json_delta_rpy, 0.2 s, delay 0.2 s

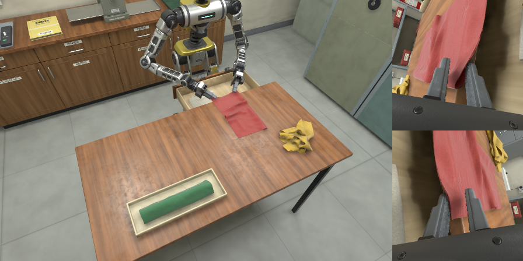R 468 -118 808, 75 58 -31, 38 0 92, 22. L 472 24 811, 73 -62 -30, -38 0 -93, 22. Base. Camera 1453 -721 1845, -58 28 -76, 43 90 1

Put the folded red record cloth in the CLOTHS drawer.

{"right": {"position": {"x": -1.4, "y": -0.6, "z": -0.9}, "grip": 0.00}, "left": {"position": {"x": -2.1, "y": -0.2, "z": -2.4}, "grip": 0.05}}
